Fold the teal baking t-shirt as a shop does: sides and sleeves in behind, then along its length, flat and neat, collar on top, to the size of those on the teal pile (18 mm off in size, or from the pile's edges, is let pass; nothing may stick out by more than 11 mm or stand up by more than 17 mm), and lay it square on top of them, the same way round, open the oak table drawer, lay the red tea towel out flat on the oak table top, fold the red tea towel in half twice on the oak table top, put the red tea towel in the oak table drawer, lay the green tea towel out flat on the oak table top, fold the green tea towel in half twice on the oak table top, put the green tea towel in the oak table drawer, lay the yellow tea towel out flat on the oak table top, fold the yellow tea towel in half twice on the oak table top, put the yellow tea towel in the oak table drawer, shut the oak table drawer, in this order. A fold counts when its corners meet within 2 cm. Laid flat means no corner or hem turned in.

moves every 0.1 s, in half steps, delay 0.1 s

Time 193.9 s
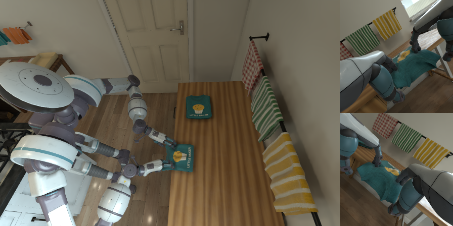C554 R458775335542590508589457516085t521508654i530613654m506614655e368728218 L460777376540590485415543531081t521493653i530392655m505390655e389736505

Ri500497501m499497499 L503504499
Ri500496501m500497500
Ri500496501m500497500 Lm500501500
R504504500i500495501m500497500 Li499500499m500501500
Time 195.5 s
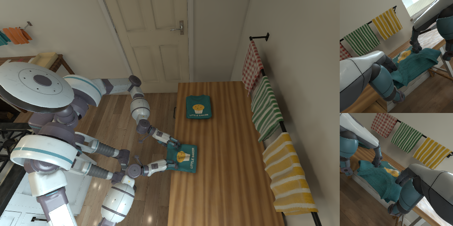C554 R465775334542590508589457516079t521508654i530607655m506607654e371728219 L467777375540590485415543531080t521493653i529391655m505392655e391736503

R516504498i499500500 L516504498
R516504498m499501500 L516504498i501501500
R514506500 L513504499
R510504499 L510504499m501500500
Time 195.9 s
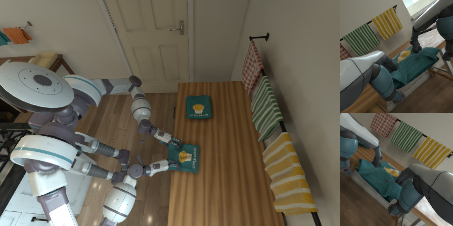C554 R468775334542590508589457516080t521508654i529608655m505608655e373728220 L470777375540590485415543531080t521493653i530392655m505392655e393736502

R508504498i501500500 L507504500
R506504499 L506504499m500499500
Rm501500500
hold
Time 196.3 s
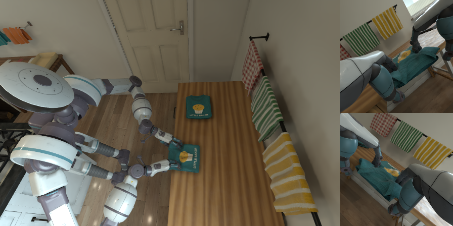C554 R469775334542590507589457516080t521508654i530608655m506609655e373728220 L471777375540590485415543531080t521493653i530392655m506392655e393736502

hold
hold
Li499500499m500500499
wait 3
R503498499500500500500 L502494501500500500500m500500501
R504492498501500498500 L502486501499500497500i500501501
R503486495500500496500i500499499 L502478504498500496500
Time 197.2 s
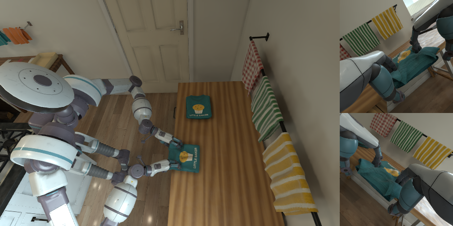C554 R469774334542590508589457516080t521508654i530608655m506609655e373728220 L471777375540590485415543531081t521493653i530391654m506391654e393736502

R502482494502500494500 L501476503497500493500
R498486496502502489500 L499482502496500488500
R496496500504502483500i500501501 L497494501494500484500
R496502502504500479500i500501501 L496502502492500478500e469514504
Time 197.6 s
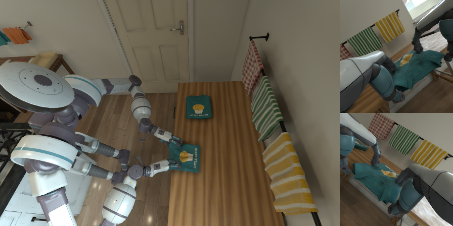C554 R469771333547588508587452515080t521508654i530607654m506609655e371728219 L472772375545588483418548530080t521493653i530392655m506391655e392736503

R496502502505500474500e470518502 L494504501492500476500
R494504501505500474500 L493504500492500476500
R492504502505500474500 L493504500490498475500
R493506500504500472500 L493506500490500475500
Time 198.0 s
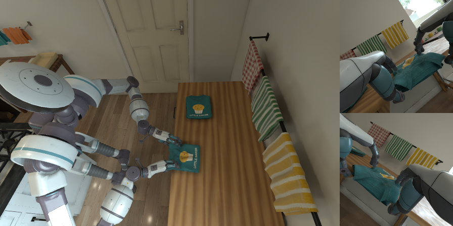C554 R469771333561578511577438513080t521508654i530608655m506609655e365732219 L471772375559578479427562527080t521493653i530392655m506391655e384739504

R493506503504500472500 L493506500490500475500
R493508503506500473500 L493508500490500472500i500499500e462524490
R492510502507502471500 L489510498491500470500e464526486
R490512501506502468500 L489512498491500470500e468526484
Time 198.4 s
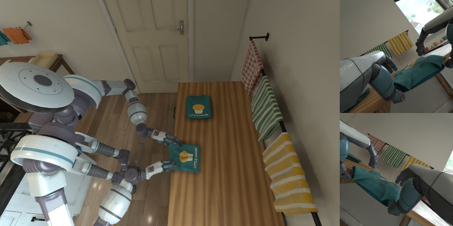C554 R468771333575564513564424511080t521508654i530608655m506609655e357737222 L470772375572564473440577522080t521493653i530392655m506391655e375744503

R489512502504500467500 L489514498489500469500e472528480
R491514503504500467500 L489514498489500469500e481526478
R491516503506500468500 L489516498488500471500e488524478
R491512503507500471500 L491514496490500472500e496522476
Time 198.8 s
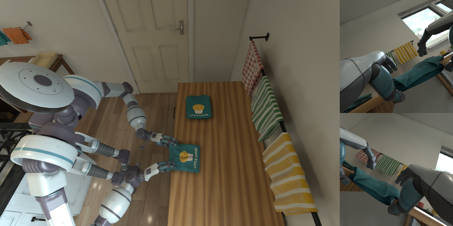C554 R466773334589542515541409507080t521508654i530608655m506609655e352745227 L468774374585542469461591515081t521493653i530392655m506391655e369751498

R491512503506500473500 L491514496491500473500e499520476
R491512506505500474500 L491510496492500476500e503518476
R492512505503500476500 L491510496491500477500
R493510503505502477500 L492510497492500478500
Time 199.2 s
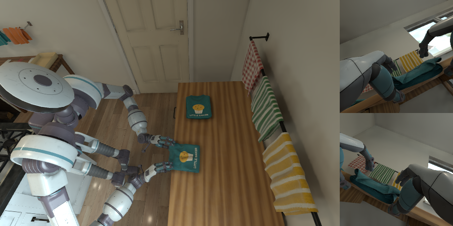C554 R464774335595525517525403504080t521508654i530608655m506609655e352748231 L466775374591525467477597509081t521493653i530392655m506391655e369754495

R493508503505502477500 L492510497492500478500
R494508506503500481500 L492508497493498481500
R495508504502500482500 L495506497494500484500
R496504502501500487500 L497504498496500488500
